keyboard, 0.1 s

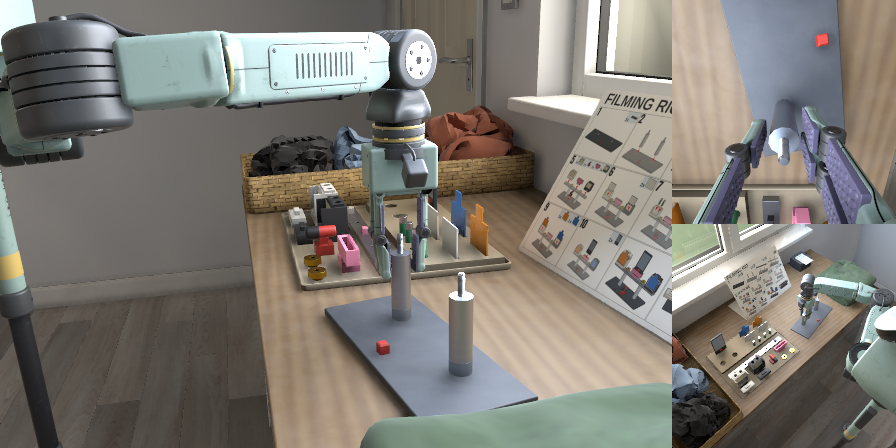R 69 279 757, 0 100 0, -99 0 -15, 33. Base. Camera 376, -1 29 96, 100 5 0

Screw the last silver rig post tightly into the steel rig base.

> q11
